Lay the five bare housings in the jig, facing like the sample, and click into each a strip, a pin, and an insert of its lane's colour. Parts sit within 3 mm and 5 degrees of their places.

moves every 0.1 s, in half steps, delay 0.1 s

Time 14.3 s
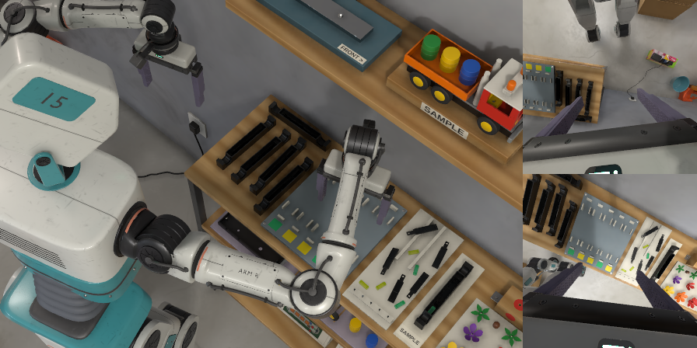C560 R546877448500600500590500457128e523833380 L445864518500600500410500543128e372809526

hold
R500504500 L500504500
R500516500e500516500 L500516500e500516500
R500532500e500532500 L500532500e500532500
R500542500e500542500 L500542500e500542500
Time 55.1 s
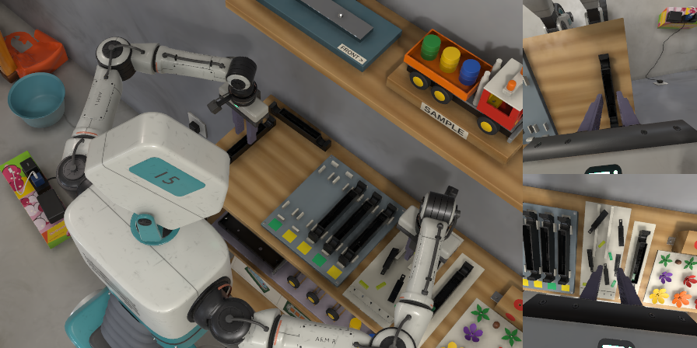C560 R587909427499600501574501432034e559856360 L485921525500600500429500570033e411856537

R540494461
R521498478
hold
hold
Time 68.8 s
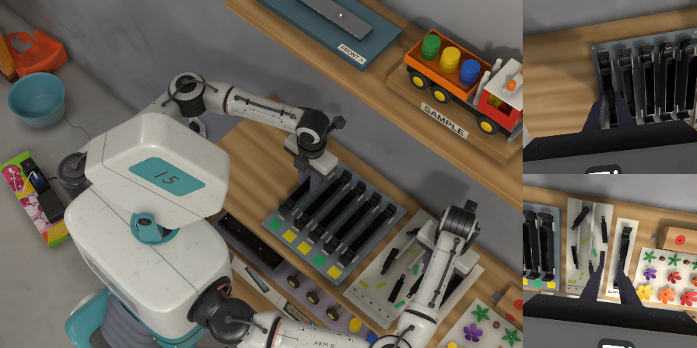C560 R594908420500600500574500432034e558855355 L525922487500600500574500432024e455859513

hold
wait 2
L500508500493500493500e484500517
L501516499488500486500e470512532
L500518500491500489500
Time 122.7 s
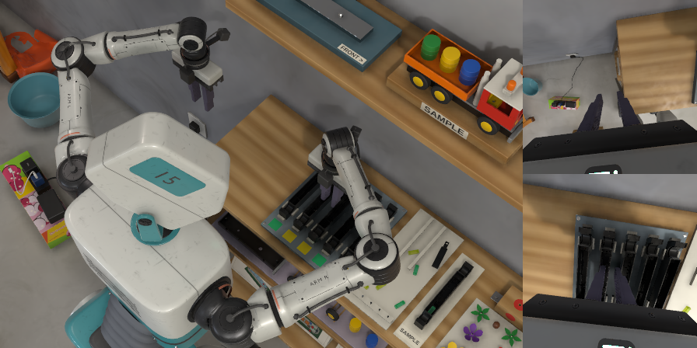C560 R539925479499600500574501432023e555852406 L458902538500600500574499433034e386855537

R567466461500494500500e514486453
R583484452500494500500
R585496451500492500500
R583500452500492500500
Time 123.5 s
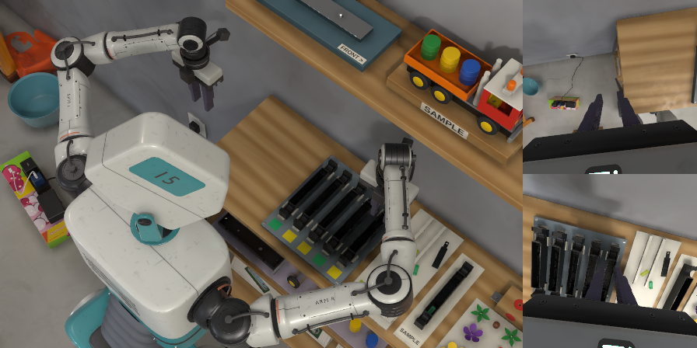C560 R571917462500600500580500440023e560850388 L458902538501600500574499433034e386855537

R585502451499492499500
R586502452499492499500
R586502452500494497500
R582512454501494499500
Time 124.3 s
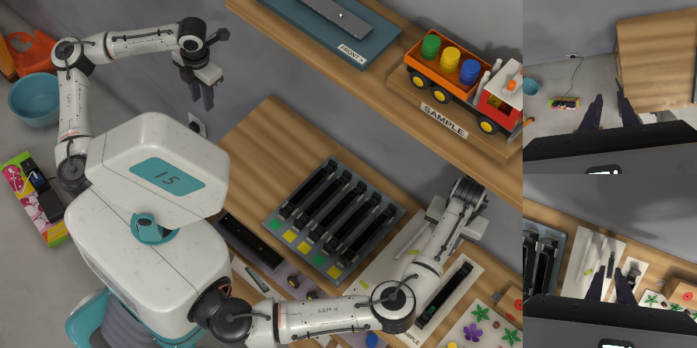C560 R604922443499600500586501449023e561855382 L458902538501600500574500433034e386855537

hold
hold
hold
hold
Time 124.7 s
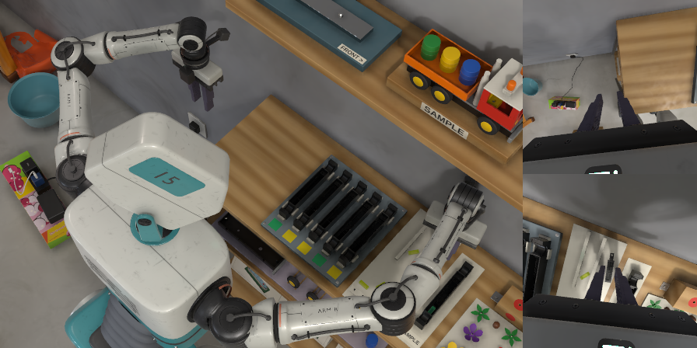C560 R604926443500600500586500449023e561857382 L458902538501600500574499433034e386855537

R501508501
R500518503
R499520501
R499514501
R500508500
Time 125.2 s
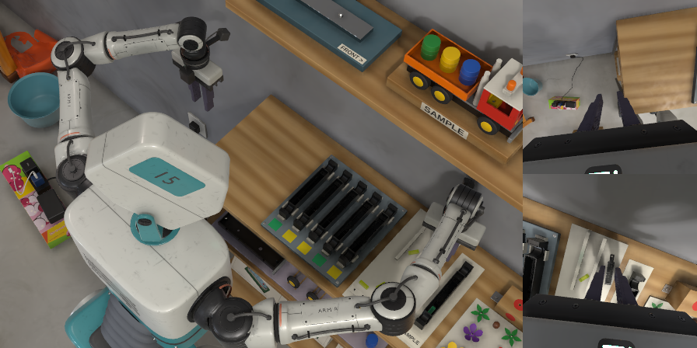C560 R604929443500600500586500449023e561858382 L458902538501600500574499433034e386855537

hold
hold
hold
R500500500500500500477
hold
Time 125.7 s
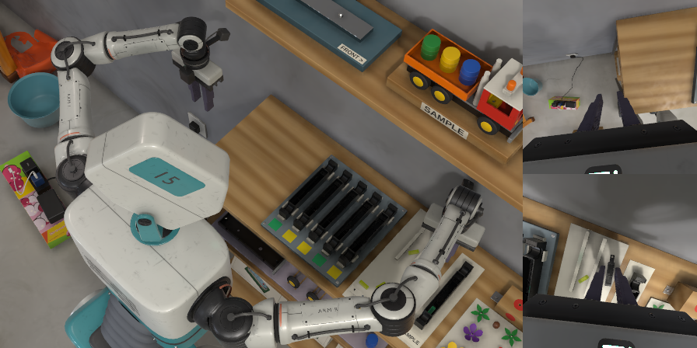C560 R604930443500600500586500449023e561858382 L458902538501600500574499433034e386855537

hold
hold
R497492497
R496478493
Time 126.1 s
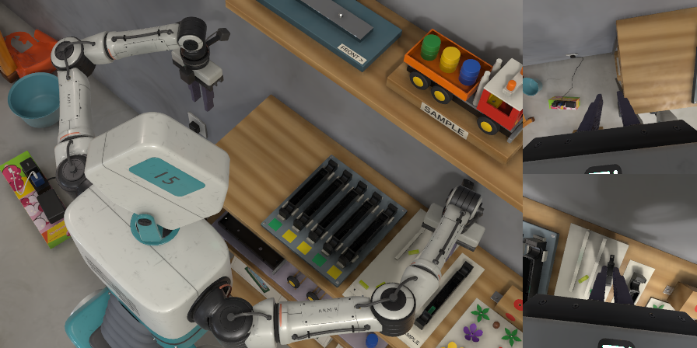C560 R604930443500600500586500449015e561858382 L458902538501600500574499433034e386855537

R484476479
R466488457
R465500453
R475510468
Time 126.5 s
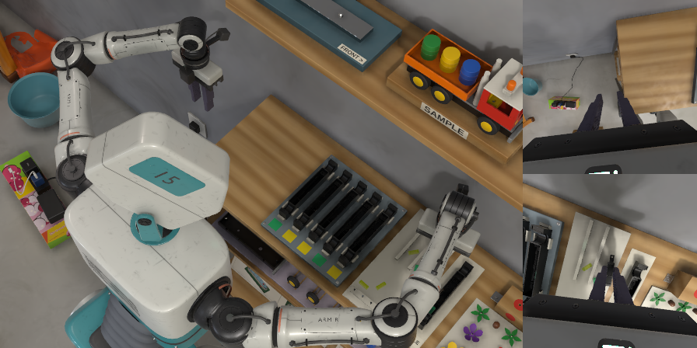C560 R599927436500600500586500449015e561857374 L458902538501600500574499433034e386855537

R487514485
R496518493
R500516497
R500508500
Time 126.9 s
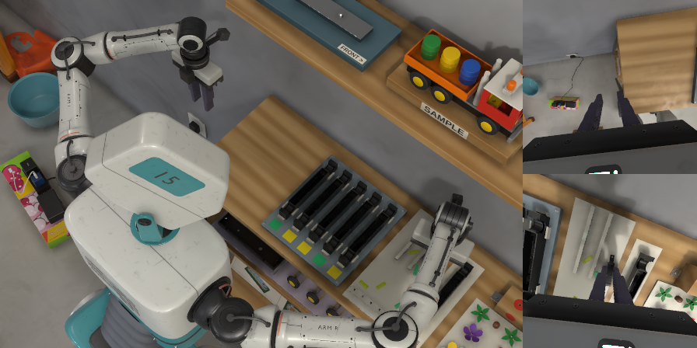C560 R597930433500600500586500449015e561858367 L458902538501600500574499433034e386855537

hold
hold
R500500500500500500510
R500500500500500500507
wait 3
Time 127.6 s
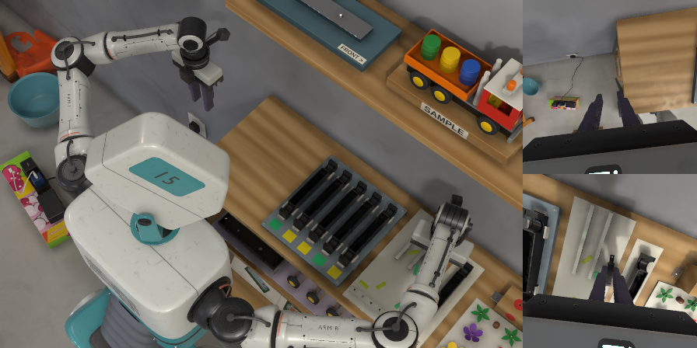C560 R597930433500600500586500449018e561859367 L458902538501600500574499433034e386855537

hold
hold
R500494500
R501486501
R507478510490500505500e503484541
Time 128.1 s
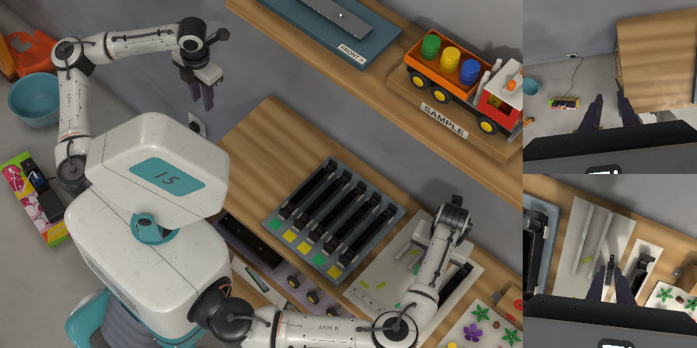C560 R597930433500600500586500449022e561858367 L458902538501600500574499433034e386855537

R510476518482498510500e504480581
R512486522478498512500
R510500518479500511500
R506504511487500507500
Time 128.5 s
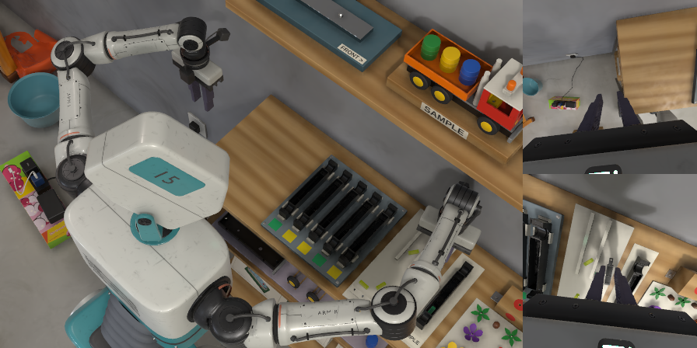C560 R599926436493599489587500450022e561856382 L458902538501600500574500433034e386855537

hold
hold
hold
hold
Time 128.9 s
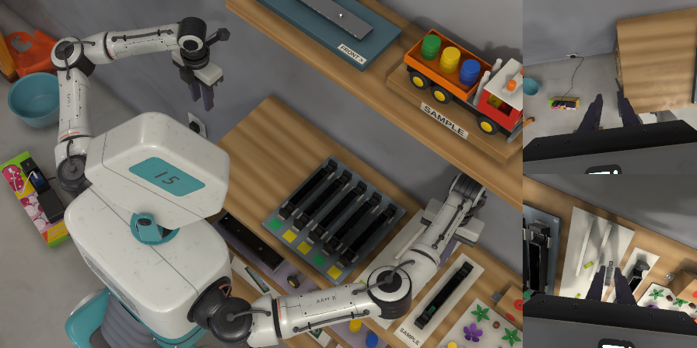C560 R600926438490598483587500450022e560857390 L458902538501600500574500433034e386855537

R499508499
R498514496501502499500
R498518496
R498516496
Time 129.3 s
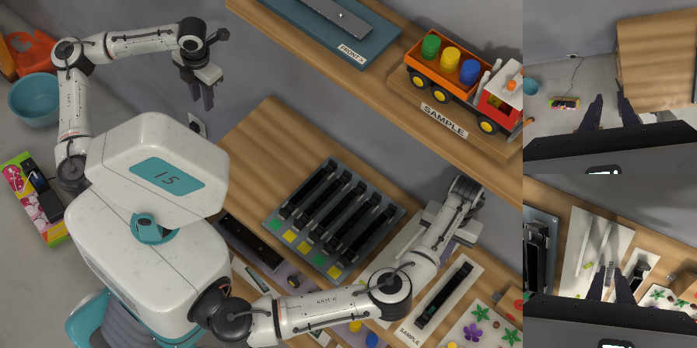C560 R599928437490598484586500449022e560857389 L458902538501600500574499433034e386855537

R497510497
hold
hold
hold
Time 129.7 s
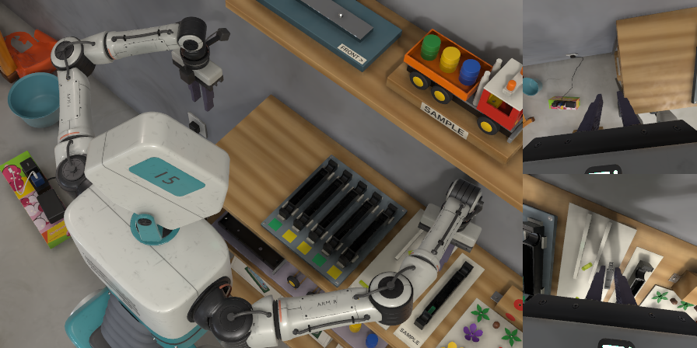C560 R599930437490598484586500449022e561858387 L458902538501600500574499433034e386855537

hold
R500500500500500500488
hold
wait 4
R500490500500500500495
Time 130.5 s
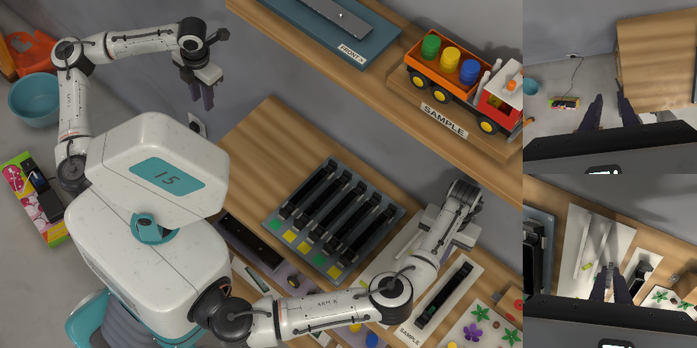C560 R599930437490598484586500449015e561858387 L458902538501600500574499433034e386855537

R500474500500500500504
R500454500
R500436500
R486436509500486503500
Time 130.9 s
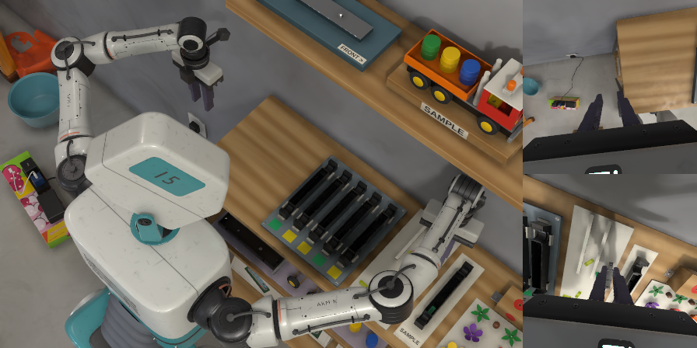C560 R599922437491598484586500449015e560856387 L458902538501600500574499433034e386855537

R463456525502458507500
R447476536502440510500e495482511
R442490539502434510500
R440498537502434513500
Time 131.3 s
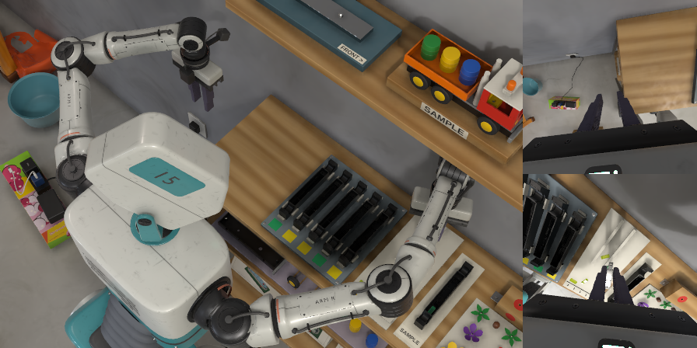C560 R591914442491598482598505481015e560851389 L458902538501600500574499433034e386855537

R442500539502436513500
R442500539502436513500
R442500539503434514500e494494521
R442500539503436514500
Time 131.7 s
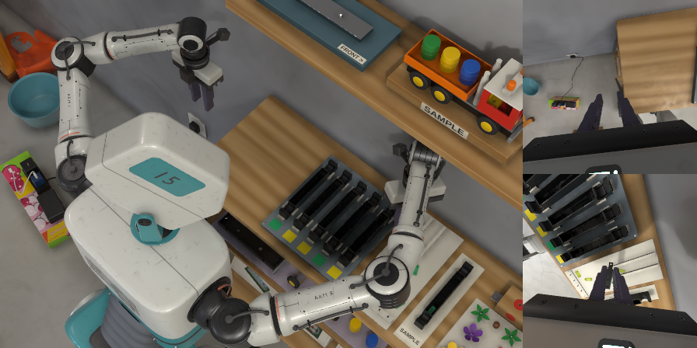C560 R577914451492597479594514531015e559851393 L458902538501600500574499433034e386855537

R442500539503436514500
R442502539503436514500
R442500539503436514500
R442500539502436513500
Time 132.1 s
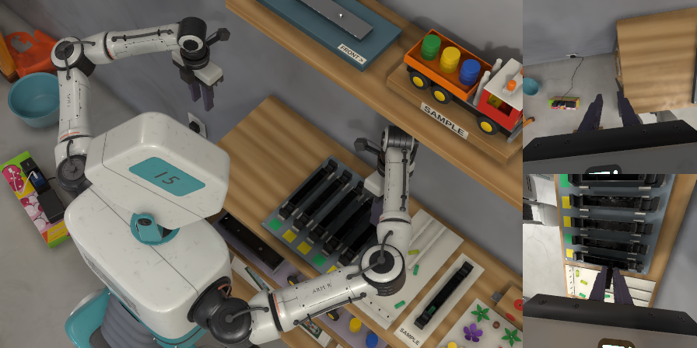C560 R564914459493597477565522573015e557851400 L458902538500600500574500433034e386855537

R443500537500436514500e484498540
R443500537502436516500e484500540
R443500540502436516500e481502543
R442500539502436516500e479500546
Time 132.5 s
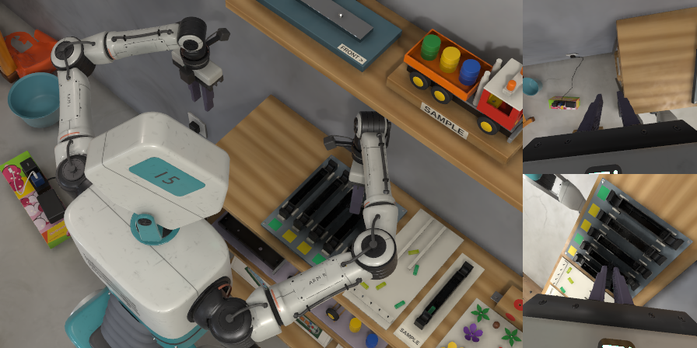C560 R553913467494597475526525593015e554851408 L458902538500600500574500433034e386855537

R442500539501436517500e473490546
R442500539501436517500e470488546
R445500538503436517500e473498543
R445500538503436517500e472504542
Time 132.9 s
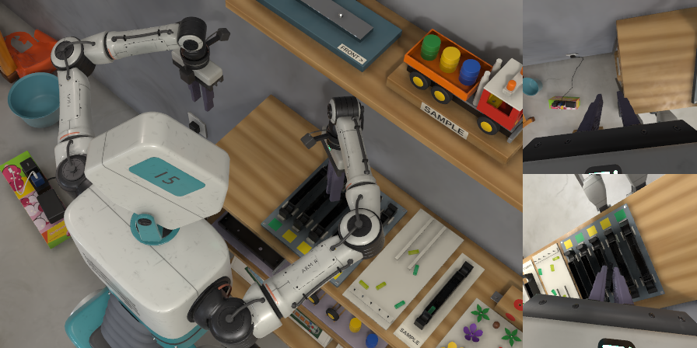C560 R538913476495596473468525592015e548850419 L458902538501600500574500433034e386855537

R443500537501438517500e466508548
R450500538499444516500e462510549
R470502538502454513500e466508542
R485502527502470510500e475506529
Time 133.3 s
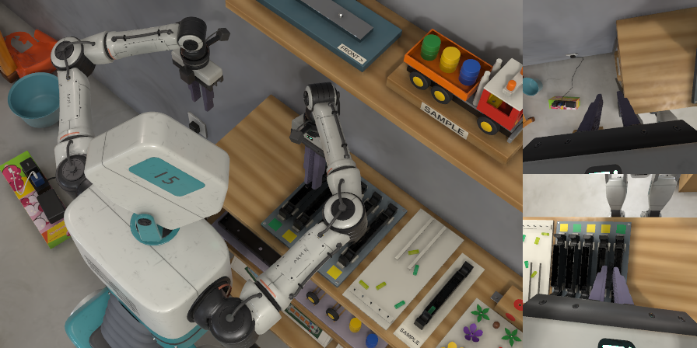C560 R527914485496595471429518568015e540851429 L458902538501600500574500433034e386855537

R495502511e489502514
hold
R500500500
hold
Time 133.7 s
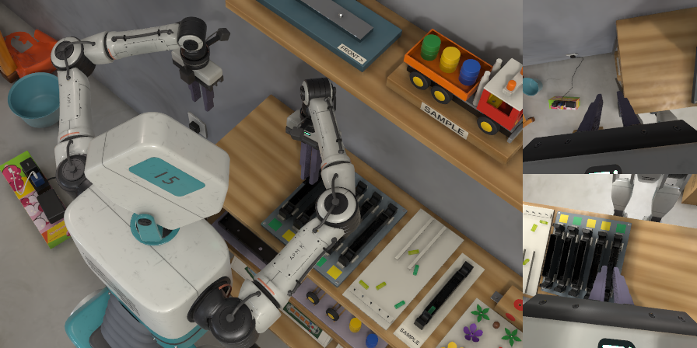C560 R525914487496596471423515561015e537852433 L458902538501600500574500433034e386855537

hold
R503512500497500500500
R503524500496500502500
R501528499
R501524499
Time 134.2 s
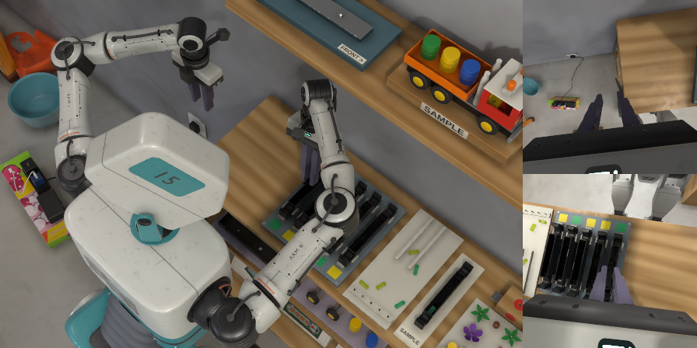C560 R526916487495595469422516561015e536854433 L458902538501600500574499433034e386855537

R501516499
R500510500
R499506501
R497504503
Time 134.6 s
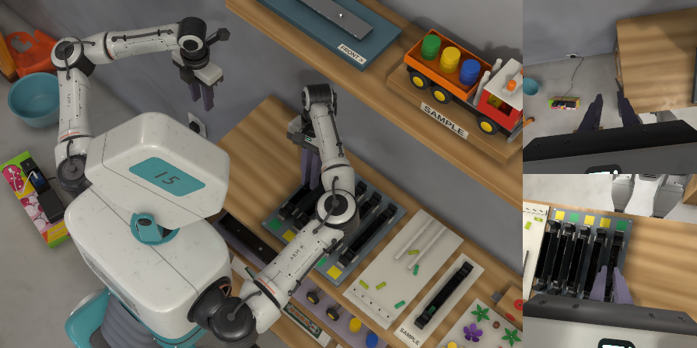C560 R526920487495595469422516561015e537856433 L458902538501600500574499433034e386855537

R497502503504502504500
R499502501509506508500
R500502500509508511500
R500502500507506510500
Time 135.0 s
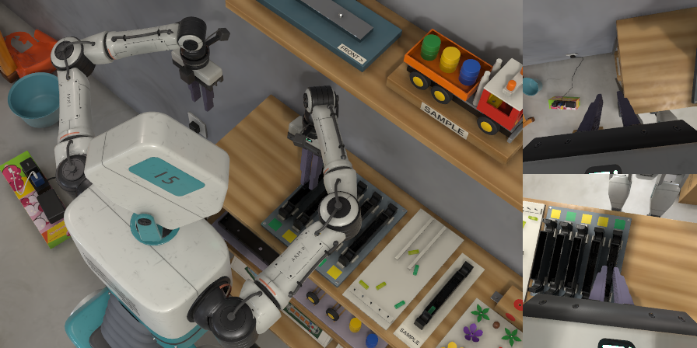C560 R525921488492596472423512563015e539857432 L458902538501600500574499433034e386855537

R500502497509506508500
R500500497509506508500
R500500500504504507500
hold
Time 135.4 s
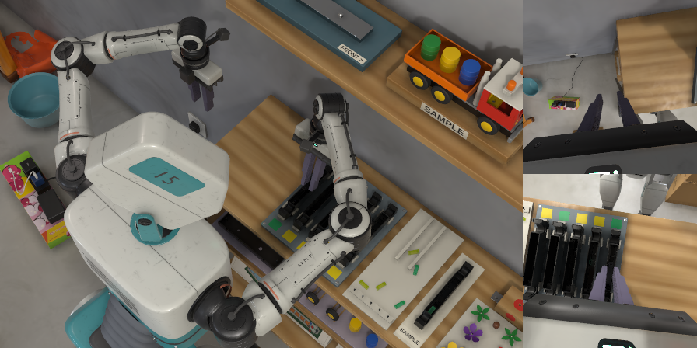C560 R525921487484596479426502567015e543858427 L458902538501600500574499433034e386855537

hold
hold
R501500499500500500510
R500500500500500500504
hold
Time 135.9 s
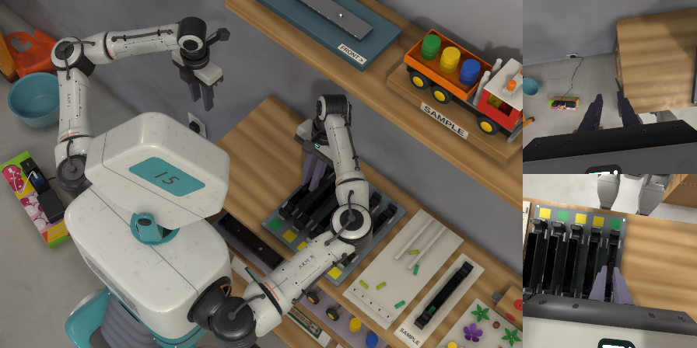C560 R525921487482596480427501568015e544859426 L458902538501600500574499433034e386855537

hold
hold
hold
R501498499501500499500
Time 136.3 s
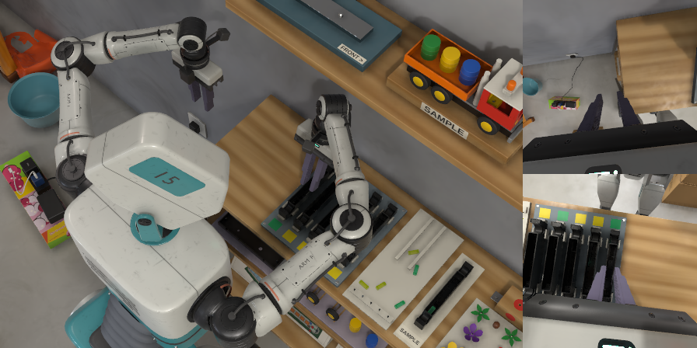C560 R525921487482596480427501568019e544859426 L458902538501600500574499433034e386855537

R506498497510500493500
R508498494517500485500e526478461
R511500491525500477500e532476448
R514504491529500475500e534484444
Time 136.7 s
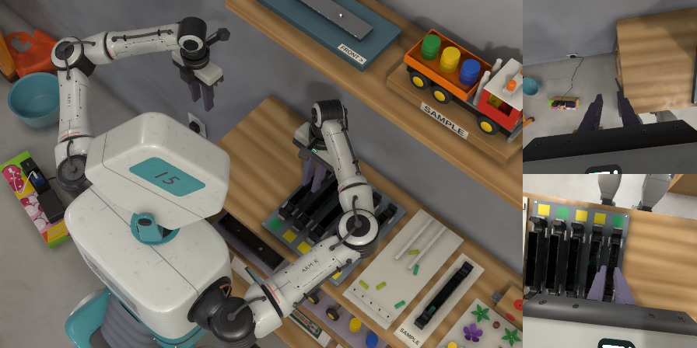C560 R527921487491599489427501568019e547856422 L458902538501600500574499433034e386855537

R508510494519500485500
R504516498
R501520501
R501518501
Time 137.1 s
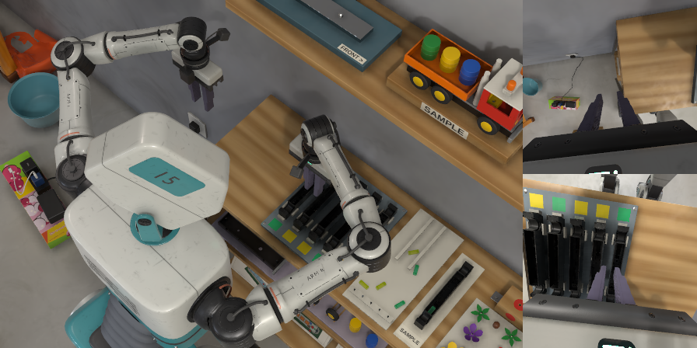C560 R528924486500600501427500568019e552855414 L458902538501600500574499433034e386855537

R503514503
R506508505
R506506505
R504508504
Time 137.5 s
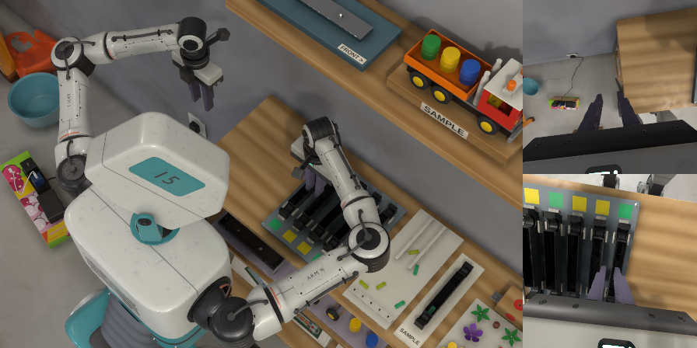C560 R529926486500600500427500568019e552857414 L458902538501600500574499433034e386855537

R502510504
R500512503
R501516501
R503522503
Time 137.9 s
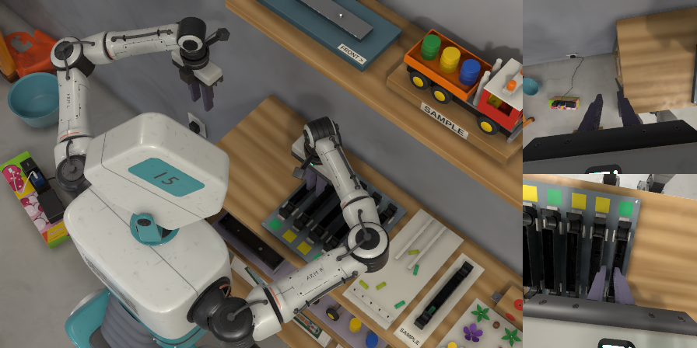C560 R530927487500600501427499568019e551857415 L458902538501600500574499433034e386855537

R503528503
R504530504
hold
hold
R503516503499500499495
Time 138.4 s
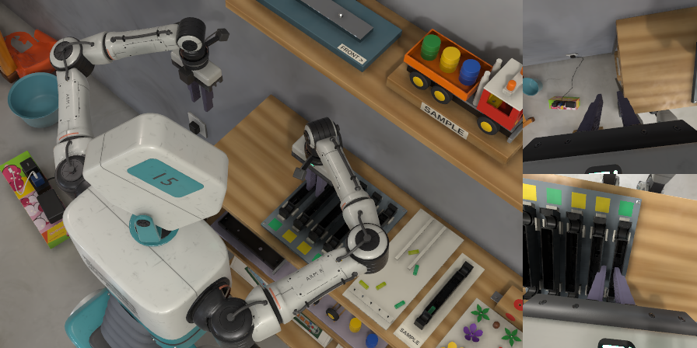C560 R530927487499600501426499568018e551858415 L458902537501600500574500433034e386855537

R503498503
R503470503
R503446497500506497500e497466497
R509448476500530497500e506464479
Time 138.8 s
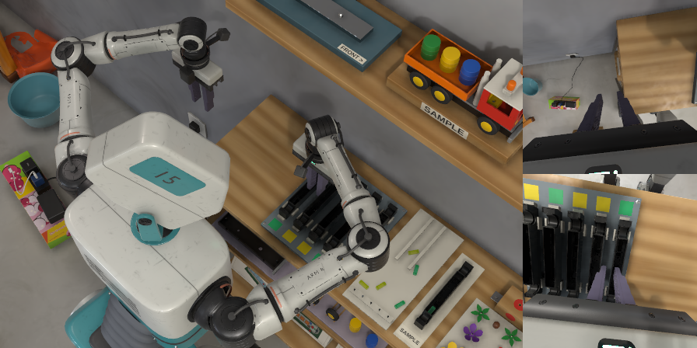C560 R530925488499600500426499568013e551857415 L458902538500600500574499433034e386855537

R518468454500554500500e519478457
R524484446501566501500e522486447
R522492444500568500500
R522498444500568500500
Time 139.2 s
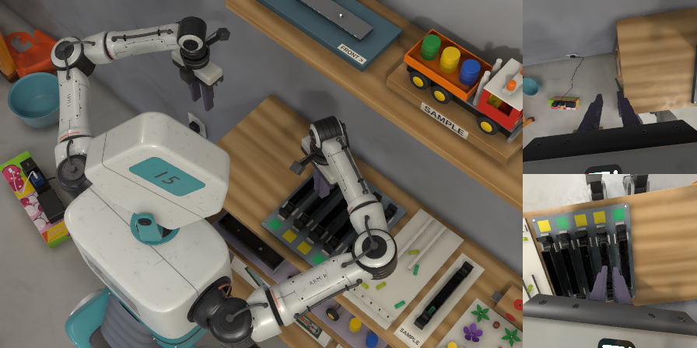C560 R534917479500600501454499589013e555851407 L458902538501600500574499433034e386855537

R524500446500568500500
R524500446500568500500
R522500444499566501500
R522500444499566501500e508492442
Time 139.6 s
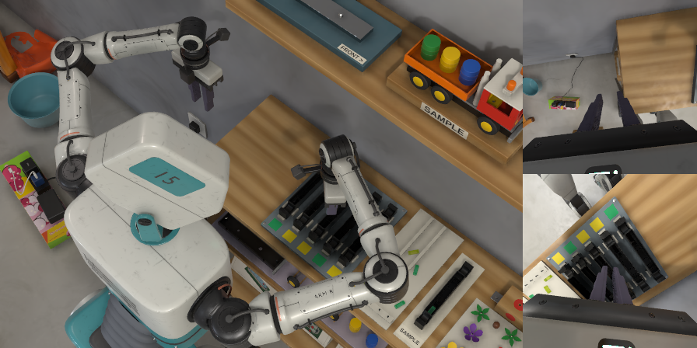C560 R539916467501600501505499600013e559851394 L458902538501600500574499433034e386855537

R522500444500568500500
R524500446500568500500
R524502446500568500500
R522502444500566500500
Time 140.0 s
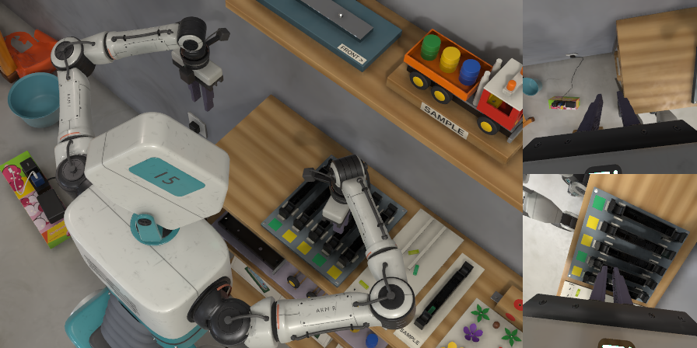C560 R544916454501600501554498584013e560850380 L458902538501600500574499433034e386855537

R522500444501566501500
R522500444501568501500e494500439
R522500444500568500500
R524500446500566500500
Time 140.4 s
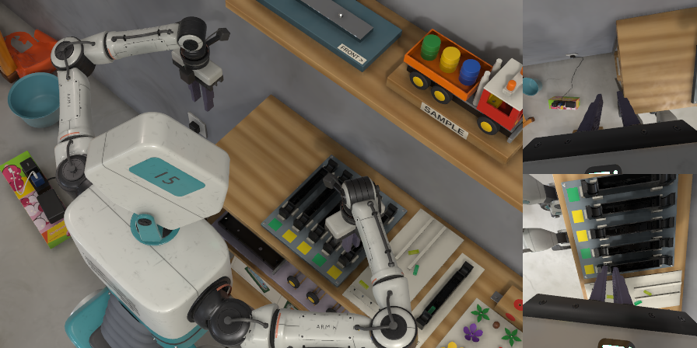C560 R549917442502600502589498545013e560851366 L458902538501600500574499433034e386855537

R524500446501566501500
R522500444500568503500
R522500444500568503500
R522502447501566501500
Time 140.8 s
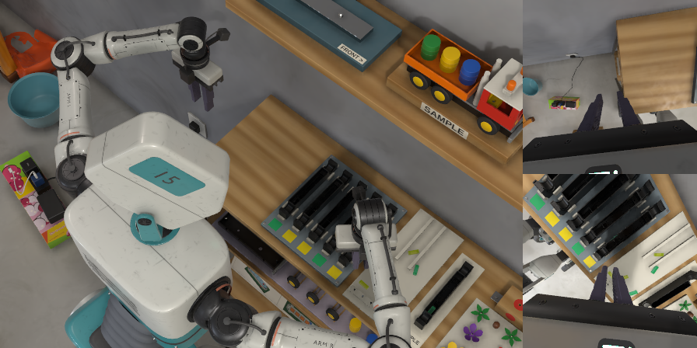C560 R555916430502600502600499495013e557854353 L458902538501600500574499433034e386855537

R524504446500566500500
R522512444500568500500
R521524448501562501500
R513538468501538501500
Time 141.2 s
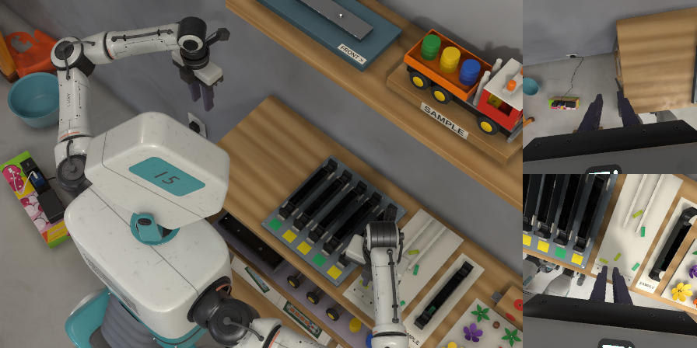C560 R560918417502600502584500446013e552858341 L458902538501600500574499433034e386855537

R504546490
R500540500
R499526501
R500512500
